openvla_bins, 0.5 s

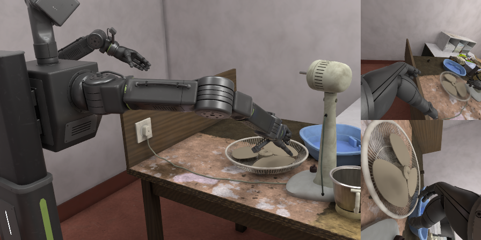R 368 98 1347, 66 65 37, -5 -46 89, 47, tips 13 9 105, 20 69 106, 5 69 105, -8 34 56, -18 33 50. L -162 -220 1578, 60 71 -36, -61 12 -78, 81, tips 13 10 103, 18 -89 104, 3 -89 105, -11 -90 102, -24 -88 86. Camera 646, -7 -95 -31

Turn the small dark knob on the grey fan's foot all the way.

158 140 112 120 169 150 148 128 128 128 128 128 128 128 128 128 128 128 128 128 128 128 128 128 128 128 128 128 255 128 128 128 128 128 128 128 128 128 128 128 128 128 128 128
